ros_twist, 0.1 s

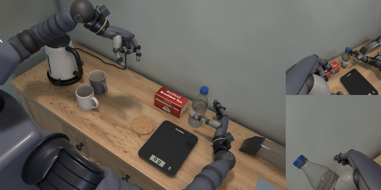R 666 -308 119, 31 95 0, 95 -31 7, 96, tips 15 -12 123, 21 106 124, 4 106 125, -13 107 122, -28 104 102. L 501 -46 350, -22 -54 -81, -96 28 8, 29, tips 15 -16 124, 16 -78 125, 6 -44 74, -10 -40 66, -22 -40 60. Camera -54 -470 902, 58 38 -72, 58 -81 3

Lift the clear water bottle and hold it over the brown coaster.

right_twist: {linear: {x: 0.042, y: 0.139, z: -0.009}, angular: {x: 0.00, y: 0.00, z: 0.00}}
right_gripper: {position: 0.091}
right_thumb: {thumb_x: 0.000, thumb_y: 0.080, thumb_z: 0.010}
right_index: {index_x: 0.000, index_y: -0.080, index_z: 0.010}
right_middle: {middle_x: 0.000, middle_y: -0.080, middle_z: 0.000}
right_ring: {ring_x: 0.000, ring_y: -0.080, ring_z: 0.000}
right_little: {little_x: 0.000, little_y: -0.060, little_z: 0.040}
left_twist: {linear: {x: 0.000, y: 0.000, z: 0.000}, angular: {x: 0.00, y: 0.00, z: 0.00}}
left_gripper: {position: 0.030}
left_thumb: {thumb_x: 0.000, thumb_y: 0.000, thumb_z: 0.000}
left_index: {index_x: 0.000, index_y: 0.000, index_z: 0.000}
left_middle: {middle_x: 0.000, middle_y: 0.000, middle_z: 0.000}
left_ring: {ring_x: 0.000, ring_y: 0.000, ring_z: 0.000}
left_little: {little_x: 0.000, little_y: 0.000, little_z: 0.000}
